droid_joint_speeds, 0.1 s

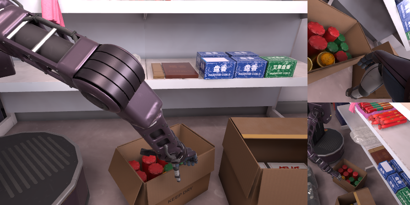R joints 49 75 -105 81 126 8 -49, 402 -447 264, 9 -15 -98, 97 25 5, 61, tips 12 3 104, 17 77 105, 3 77 105, -10 78 102, -23 79 90. Torso joints 217. Camera -45 -713 765, 67 59 -45, 66 -75 0

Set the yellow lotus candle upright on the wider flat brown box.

[1.14, -0.37, -1.30, 0.37, 1.40, 0.53, -0.91, 0.22, 0.000, 0.000, 0.000, 0.000, 0.000, 0.000, 0.000, 0.000, 0.000, 0.000, 0.000, 0.000, 0.000, 0.000, 0.000, 0.000]
